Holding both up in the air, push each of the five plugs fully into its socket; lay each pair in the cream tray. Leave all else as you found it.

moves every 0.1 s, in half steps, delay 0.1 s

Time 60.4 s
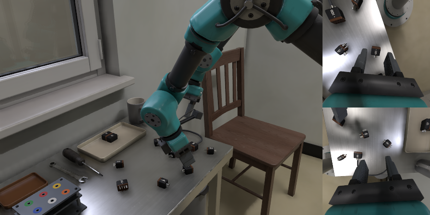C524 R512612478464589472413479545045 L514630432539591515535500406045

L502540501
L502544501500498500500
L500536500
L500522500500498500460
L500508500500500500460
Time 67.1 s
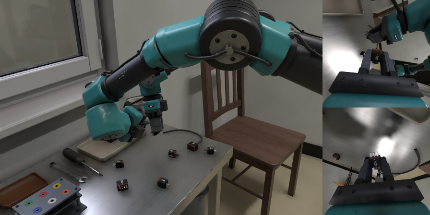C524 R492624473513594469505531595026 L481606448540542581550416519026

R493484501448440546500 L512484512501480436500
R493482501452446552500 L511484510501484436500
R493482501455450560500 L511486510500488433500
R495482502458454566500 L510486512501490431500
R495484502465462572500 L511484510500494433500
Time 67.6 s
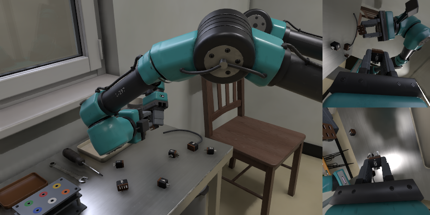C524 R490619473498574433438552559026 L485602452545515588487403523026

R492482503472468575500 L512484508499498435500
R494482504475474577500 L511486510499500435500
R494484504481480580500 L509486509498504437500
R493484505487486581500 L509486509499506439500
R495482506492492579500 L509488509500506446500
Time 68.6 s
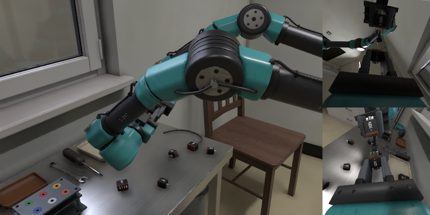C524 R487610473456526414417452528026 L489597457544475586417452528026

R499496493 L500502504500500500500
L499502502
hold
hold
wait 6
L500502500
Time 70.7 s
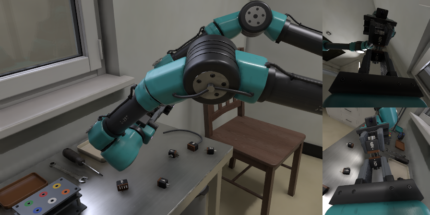C524 R487607470456525414417451528026 L489600460544475586417452528026

R501494494498498499500 L499506506
R501494494
L500504504
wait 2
R500494491497498501500
R500492491 L499506506
R501490489 L499508511496498503500
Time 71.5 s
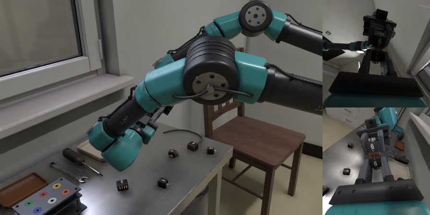C524 R487607469456525414417452529026 L489600461544474586417452528026

R502488487 L499510511
R503488486497496501500 L499510511
R503490486 L499510511
R502490487
hold
R501490489 L498506508
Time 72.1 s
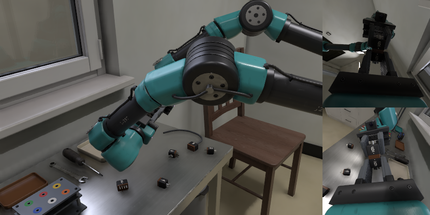C524 R487607469455525414417452529026 L489601461543474586417452528026

R501492489 L499504506
R501496494 L501502503497500501500
R501500498500498500500 L501500498500502500500
R500500500 L501498498
R499502502 L501498498
L501498498
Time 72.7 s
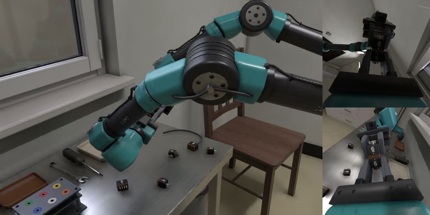C524 R487607469456525414417452529026 L489600461543475586417452527026

hold
hold
R501502503503500499518
hold
R499500502500500500500
hold
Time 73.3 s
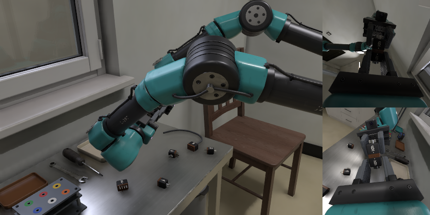C524 R487607469456526414417452528038 L489600461544475586417452528026

hold
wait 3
R502502505 L501498498
R504504515
R508504529501500498500 L497500496496496507500
R512506539505502494500 L492504498493490519500
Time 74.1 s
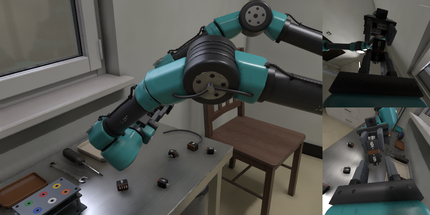C524 R487607471456525414417452528044 L489600461544475586417451528026

R514508538512506488500 L482510505488484534500
R514508527521510479500 L472520511481478551500
R512508512529514474503 L470526512476478562500
R512508508532516471500 L468530511473480565500
R512508508532518471500 L465528512470484565500
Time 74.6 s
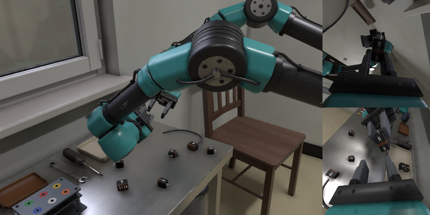C524 R491610479455547424412461528047 L482605462532506594440424526026

R512506508532520471500 L465528512467488566500
R513506509532522471500 L464528509464494565500
R513506509534524472500 L464528509462498564500
R513504509535524475500 L465526507460502563500
R513504509533522478500 L465528507457506559500
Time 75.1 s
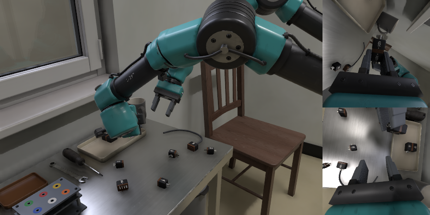C524 R495611482459577452410476537047 L473613465509549587490414550026

R510502507527520482500 L465526507455510556500
R506502505520516487500 L466526506453512555500
R504502502512510493500 L469522505453514550500
R503502499506504496500 L473518505458514540500
L476518504463512531500
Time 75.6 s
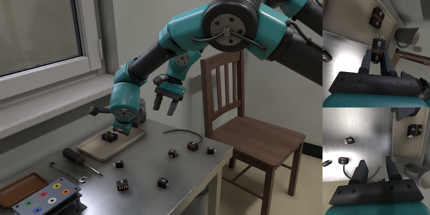C524 R497612483464589472413479545047 L463619466485579560534448578026

L479516503466510528500
L483514503468512524500
L485512504471512519500
L483512503471510517500
L485512504471510517500
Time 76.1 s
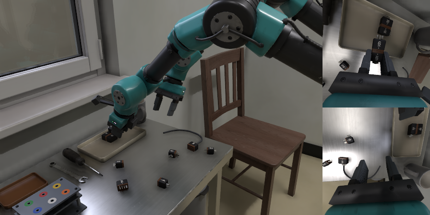C524 R497612483464589473413479545047 L458623467472589537552482584026

L487510503475508514500
L491506500484506510500
hold
L498502499
hold
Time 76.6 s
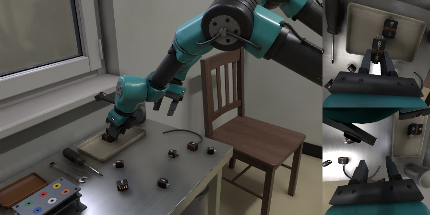C524 R497612483464589472413479545047 L455624467465590525558500582026

hold
L500502500
L495510502
L486522506
L479538512
L476546513
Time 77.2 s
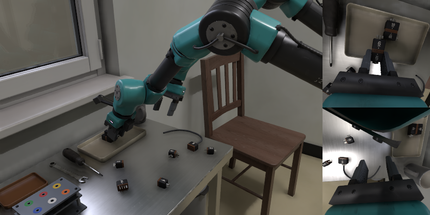C524 R497612483464589472413479545047 L453628468465590525557499582026

L482546509
L491536505
L496526500
L498518499500500500510
L500506500500500500506
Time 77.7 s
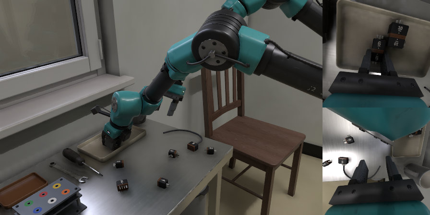C524 R497612483464589472413479545047 L450638470465590525557500582027

L500504500
L500502500
hold
hold
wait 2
L500488500
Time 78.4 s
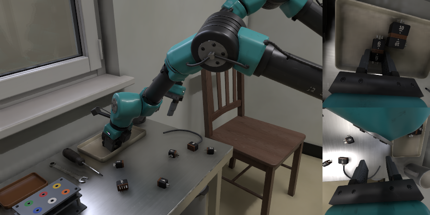C524 R497612483464589472413479545047 L450639470465590525557499582032

R500500500500496500500 L502474496
R502504492506486496500 L514462485500498500500
R504512482512472495500 L528462467500496500507
R506518470516452490500 L543476450500494500500
R507526463520434487500 L553490437498494499500
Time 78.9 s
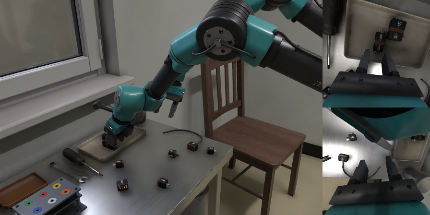C524 R498613481471592473407480530047 L454631465465590524556500583037

R508526457518426487500 L559498431500494500500
R508528457514426485500 L561498432500494500500
R508526457511426483500 L561500434501496498500
R509528455507420481500 L563500431501494498500
R510528453501416480500 L566502425501494498500
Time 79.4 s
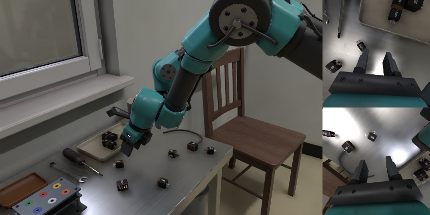C524 R500621469503597477408494460047 L470630447463591521551500586039

R511530452493412479500 L569500420501494498500
R511530450487410476500 L573500416501492498500
R510526458486424478500 L574500414500492500500
R506516470490448484500 L571500415500494500500
R504510484494472490500 L560498429500494500500
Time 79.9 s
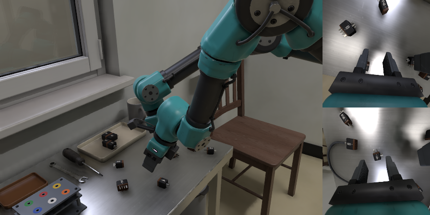C524 R502628457536592486461501408047 L490630425462591519545500589039

R502504492496490496500 L539500452
L520502474501498498500
L507500490
R499500502
hold
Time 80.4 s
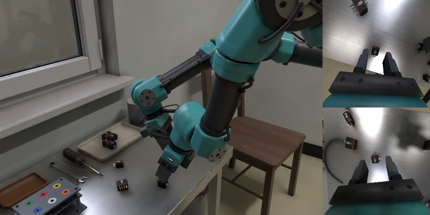C524 R503629455540590486468500405047 L497629416462591519543499591039

R500500500
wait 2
R500502500 L498502499
R499512502 L499512497500504500500
R499526502 L499526497500508500500
R497540501502502501500 L498538499500510500500
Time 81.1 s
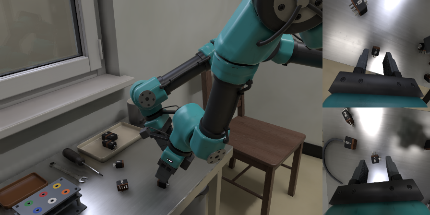C524 R503630456540590486468500405047 L497631416463591519544499590039

R496544503 L497542501500510500500
R499536502500502500500 L498536499
R500520500500502500460 L498520499500502500461
R500510500500500500460 L500508500
R500506500500500500460 L500504500
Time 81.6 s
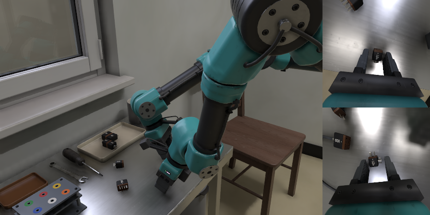C524 R502639456540591486467500406037 L497640416464591521549500587034

R500500500500500500467
R500500500
hold
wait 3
R500488500 L500486500
R500474500498502499500 L499472502496500503500
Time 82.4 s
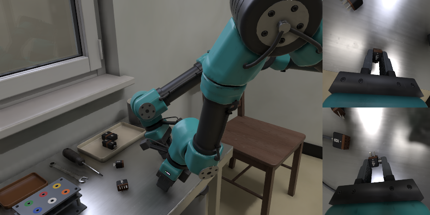C524 R502639456540591486467500406028 L497640416464591521549500587020

R500460500497516496500 L493458510487504509500
R499454502497530492500 L486452515473506514500
R500456504495542487500 L484460519465508512500
R500468504495550482500 L485472522458508508500
R498476504495552479500 L485480522457508506500
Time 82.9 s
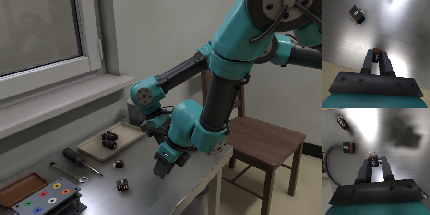C524 R502629456541588476448501414028 L494630419458590508553518583020

R498476504494552477500 L487480522460512496500
R500478504495552475500 L488482523463512484500
R500476504495550473500 L489482526466512479500
R500478504495548473500 L490484524472514475500
R498478504495548471500 L491484527478518467500
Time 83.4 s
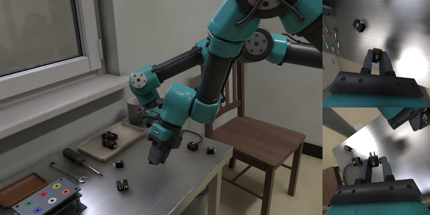C524 R502623457542577451416513448028 L491624424464591480563540567020

R498478504495546469500 L493484528486518462500
R498478504494546468500 L493484528492520458500
R497474505494550463500 L493482528499524457500
R496472507492552458500 L494484530506526456500
R496470507490552453500 L493482532518530455500
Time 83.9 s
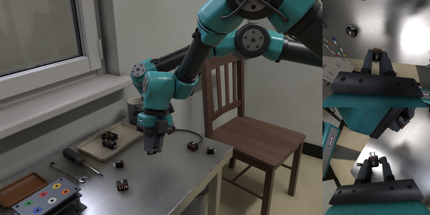C524 R502616458535562430409539488028 L489620432493596475585519548020

R496470509488554447500 L494484535530534457500
R496466509485554444500 L492482534540536460500
R496464509482554437500 L491482536550538462500
R495462511478554431500 L490480538557540466500
R494462513476552428500 L490480538564540474500
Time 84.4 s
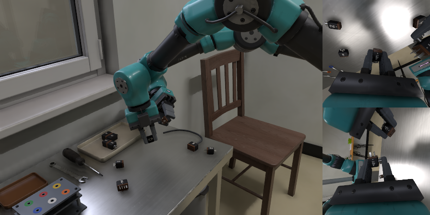C524 R500607460519536409444580520028 L487615441526596501595474516020

R493464514472548426500 L489480535569540483500
R494464513467542426500 L490478533575536493500
R493462514464540424500 L489480532578534501500
R493462514459536424500 L488478530582532509500
R491462518456532427500 L488478530584528515500
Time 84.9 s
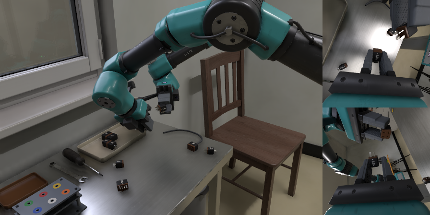C524 R499597464490505401518598503028 L484609451546576546587471460020

R491462518452530425500 L487478527587524523500
R494464517453524432500 L489478526582518527500
R494472513455520442500 L490480524577510529500
R492484507466514461500 L494482521563504527500
R491496500481506480500 L499484515540502518500
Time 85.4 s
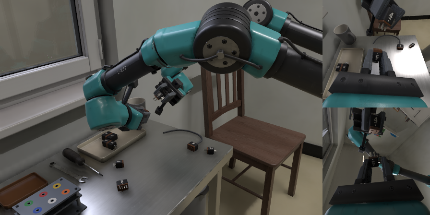C524 R496587468460479411567559456028 L481603459547536580575531442020

R489502495493502492500 L505490512518500509500
R492504494 L507494508505500503500
R496504496 L506496505
hold
hold
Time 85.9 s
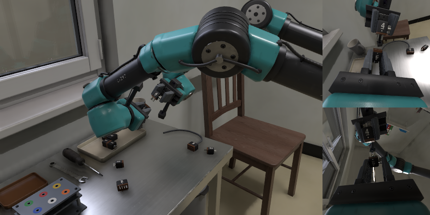C524 R494587467455476414571548449028 L482600462545524586571548449020

hold
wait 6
R498502499 L500498500
R498504499 L503496499
R496506500 L504494500
R495508502 L506492501
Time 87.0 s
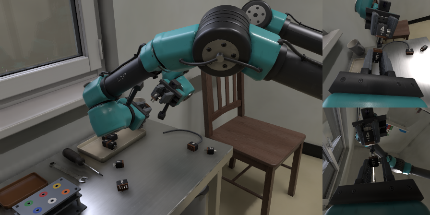C524 R494588467455476414571548449028 L483599462545525586571548449020

R496508500 L504492500
R496504498 L504494500
R495504497 L504496502
R495504497 L503496504
R495504497 L505496503
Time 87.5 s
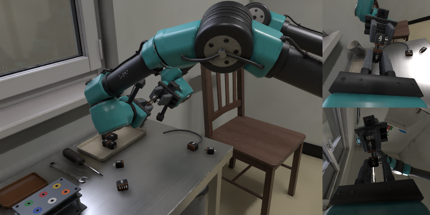C524 R493590467455476414571548449028 L484598462545525586571548449020

R496506496 L507494504503502499500
R496506496 L507494504
R495506497 L507494504
R495506497
hold
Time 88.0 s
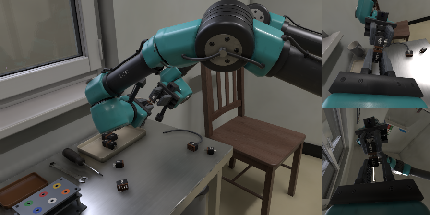C524 R492590466455475414571549449028 L484597463544525586571549449020

hold
L507494504
R493508496 L509494504
R491510496504502497500 L511492505
R491510496 L513490506
R493510496
R491512496 L513492506504504497500
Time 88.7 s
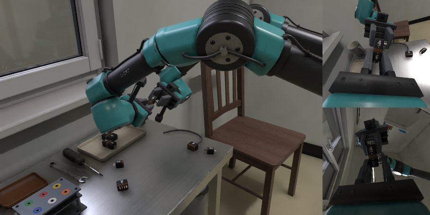C524 R492590466455475414571549449028 L484597463544525586572548450020

hold
R491510496502504496500
R493508496 L510490507
L508492506
R496506498501502498500 L507496504503504499500
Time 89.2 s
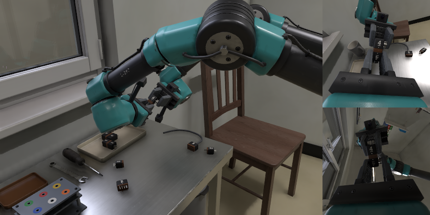C524 R492590466455475414571549449028 L484597463544525586572548449020

R498504499 L504498502
R500502500 L502498501
R500502500
L502500501500500500500
R500502500500498500500 L500500500
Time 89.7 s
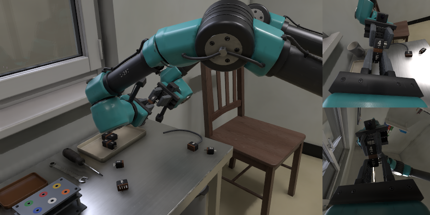C524 R492590466454476414571549448028 L485597463545524586571548449020

hold
hold
R500500500500500500518
hold
R500502500
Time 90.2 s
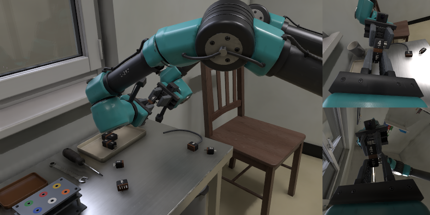C524 R492590466455475414571549449033 L485597463545525586571548449020

hold
R500500500 L500500500
hold
R501498503
R508498511
R519496520501498498500
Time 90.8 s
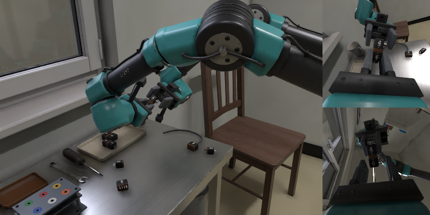C524 R492590467455475414571549449046 L485597463545525586571548449020

R530498526505492494500
R535502524512486488500
R532512511521478479500
R528518498529470472488
R525520490534466468500
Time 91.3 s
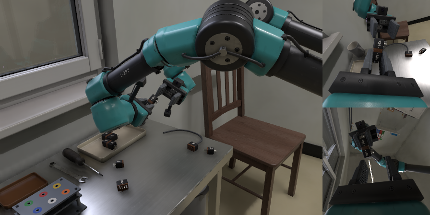C524 R500592472465491407582544465045 L485597463545525586571548449020

R524522487537466467500
R523524489540470469500
R525524490541472471500
R526522493542472474500
R526522493546472476500
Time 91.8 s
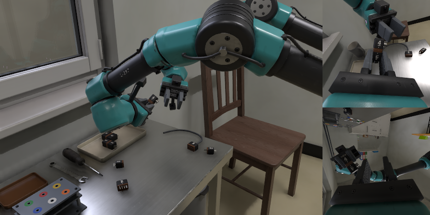C524 R507598469496531405597523503034 L485597463545525586571548449020

R526522493546474478500 L498502499
R528524494547474481500 L496506500496498498500
R527524495548474488500 L491514509483492489500
R524524496548476493500 L487520518468486480500
R524522496548476497500 L482528531451474469500
